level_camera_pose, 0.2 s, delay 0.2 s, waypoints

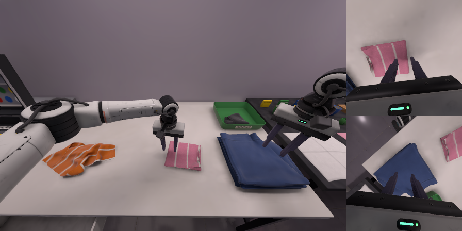R 382 374 256, 0 100 0, -70 0 71, 46. L -18 498 340, 0 100 0, -99 0 16, 45. Base. Head 0 40. Camera 1376, 0 64 77, 100 0 0
R596594314500600500430500571046 L495625335500600500401500516045 B500500500 E500500

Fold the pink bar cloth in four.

L495633335500600500401500514045 E501500
